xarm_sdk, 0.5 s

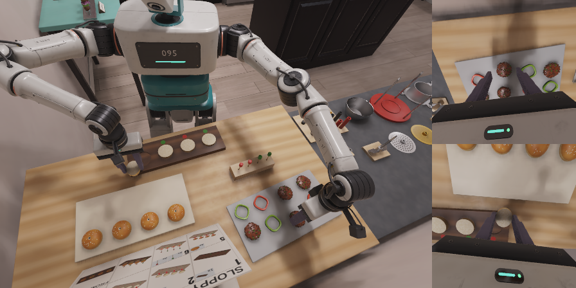R 428 -148 58, 1 0 -100, 19 -98 0, 46. L 629 417 67, 0 0 -100, 34 -94 0, 70. Base. Camera 774 89 736, -54 8 -84, 7 100 5
right.set_servo_cartesian([427.5, -148.0, 57.9, 179.8, -0.7, 11.1])
right.set_gripper_position(308)
left.set_servo_cartesian([629.3, 416.6, 67.3, -180.0, -0.1, 19.8])
left.set_gripper_position(467)
base.move(0.0, 0.0, 0.0)

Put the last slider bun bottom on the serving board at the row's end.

right.set_servo_cartesian([374.2, -128.8, 53.1, 180.0, -0.2, 11.1])
right.set_gripper_position(293)
left.set_servo_cartesian([629.5, 416.6, 67.3, -179.9, -0.1, 19.8])
